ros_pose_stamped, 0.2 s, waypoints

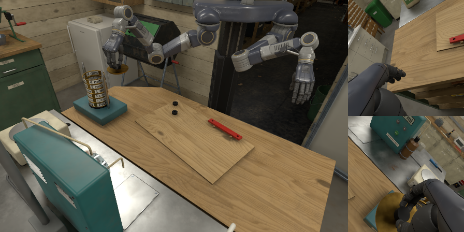R 268 -670 1137, 0 0 -100, 88 -47 0, 22, tips 15 27 124, 23 64 125, 6 64 125, -10 43 56, -22 41 51. L 451 141 1069, 0 0 -100, -94 34 0, 96, tips 15 12 123, 21 -106 124, 4 -106 125, -13 -107 122, -28 -104 102. Base. Camera 1277 -480 1593, -79 7 -61, 7 100 2
right_pose: {position: {x: 0.2685, y: -0.6698, z: 1.1372}, orientation: {x: 0.859, y: 0.513, z: 0.000, w: 0.002}}
right_gripper: {position: 0.0217}
right_thumb: {thumb_x: 0.0153, thumb_y: 0.0272, thumb_z: 0.1238}
right_index: {index_x: 0.0233, index_y: 0.0641, index_z: 0.1249}
right_middle: {middle_x: 0.0061, middle_y: 0.0638, middle_z: 0.1252}
right_ring: {ring_x: -0.0098, ring_y: 0.0432, ring_z: 0.0556}
right_little: {little_x: -0.0218, little_y: 0.0413, little_z: 0.0507}
left_pose: {position: {x: 0.4508, y: 0.1414, z: 1.0688}, orientation: {x: -0.576, y: 0.818, z: -0.001, w: 0.001}}
left_gripper: {position: 0.0960}
left_thumb: {thumb_x: 0.0151, thumb_y: 0.0120, thumb_z: 0.1231}
left_index: {index_x: 0.0211, index_y: -0.1057, index_z: 0.1242}
left_middle: {middle_x: 0.0040, middle_y: -0.1062, middle_z: 0.1253}
left_ring: {ring_x: -0.0125, ring_y: -0.1069, ring_z: 0.1215}
left_little: {little_x: -0.0281, little_y: -0.1044, little_z: 0.1022}
base: {forward: 0.0000, left: 0.0000, turn_left: 0.000}

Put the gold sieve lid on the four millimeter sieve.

right_pose: {position: {x: 0.2507, y: -0.7182, z: 1.1474}, orientation: {x: 0.861, y: 0.508, z: -0.002, w: 0.004}}
right_gripper: {position: 0.0067}
right_thumb: {thumb_x: 0.0180, thumb_y: 0.0532, thumb_z: 0.1142}
right_index: {index_x: 0.0214, index_y: 0.0512, index_z: 0.1207}
right_middle: {middle_x: 0.0056, middle_y: 0.0507, middle_z: 0.1199}
right_ring: {ring_x: -0.0099, ring_y: 0.0434, ring_z: 0.0554}
right_little: {little_x: -0.0214, little_y: 0.0413, little_z: 0.0508}
left_pose: {position: {x: 0.4508, y: 0.1414, z: 1.0687}, orientation: {x: -0.576, y: 0.818, z: -0.001, w: 0.001}}
base: {forward: 0.0000, left: 0.0002, turn_left: 0.000}
